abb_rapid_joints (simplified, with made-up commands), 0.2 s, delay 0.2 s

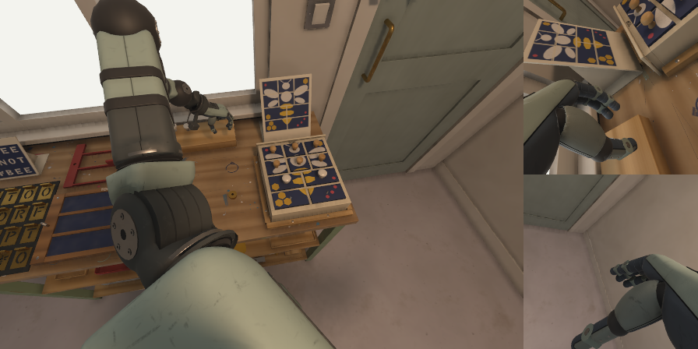R joints 153 -12 -60 123 -57 -9 -17, 429 -356 359, 0 0 -100, 100 0 0, 81, tips 13 -10 103, 18 89 104, 3 90 105, -11 90 102. L joints 137 51 -48 90 -44 -14 -65, 375 552 128, 0 2 -100, -96 28 1, 38, tips 13 -14 105, 20 -65 105, 5 -64 106, -8 -34 56. Torso joints 797. Base. Head 47 58. Camera 100 52 715, 36 38 -85, 73 -69 0
T_ROB_R: MoveAbsJ [152.7,-12.1,-60.5,123.3,-57.1,-8.9,-17.1], v10, fine, tool0;
T_ROB_R: g_MoveTo 80.6;
T_ROB_R: Set_thumb [12.5,-10.3,103.3];
T_ROB_R: Set_index [17.8,89.0,104.3];
T_ROB_R: Set_middle [3.3,89.6,105.3];
T_ROB_R: Set_ring [-10.6,89.9,102.2];
T_ROB_L: MoveAbsJ [137.4,51.3,-48.1,89.8,-44.5,-14.2,-64.7], v10, fine, tool0;
T_ROB_L: g_MoveTo 38.0;
T_ROB_L: Set_thumb [12.8,-14.0,104.7];
T_ROB_L: Set_index [20.5,-64.9,105.5];
T_ROB_L: Set_middle [5.1,-64.2,105.6];
T_ROB_L: Set_ring [-8.2,-34.1,55.5];
Set_torso [797.0];
Set_base [0.0,0.0,0.0];
Set_head [46.7,58.4];

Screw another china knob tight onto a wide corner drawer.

T_ROB_L: MoveAbsJ [143.0,52.2,-52.6,92.8,-33.1,-0.3,-44.6], v200, fine, tool0;
T_ROB_L: g_MoveTo 38.1;
T_ROB_L: Set_thumb [13.4,-14.2,104.9];
T_ROB_L: Set_index [20.5,-64.8,105.5];
T_ROB_L: Set_middle [5.2,-64.3,105.7];
T_ROB_L: Set_ring [-8.2,-34.1,55.6];
Set_base [0.0,0.1,0.0];
Set_head [46.7,58.3];
